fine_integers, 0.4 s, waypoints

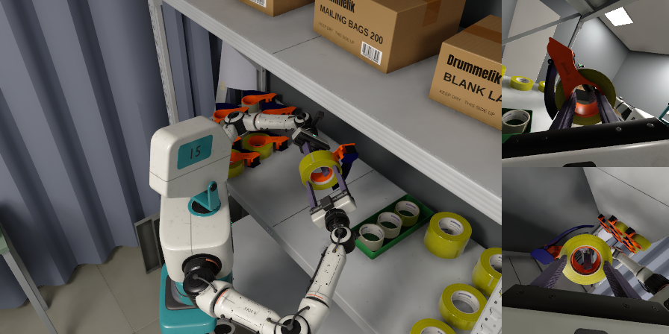R 449 50 283, 0 100 0, -82 0 -57, 90. L 450 94 280, 0 -100 0, -82 0 58, 44. Base. Camera 140 -1025 1301, 6 75 -66, 99 -10 -3
44948,4962,28264,-14380,7476,7519,8990,44990,9446,27958,14400,-7425,7474,4424,0,0,0

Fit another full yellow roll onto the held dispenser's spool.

44945,3704,27532,-14437,7473,7538,8987,44906,8583,28020,14360,-7488,7402,5819,0,2,3
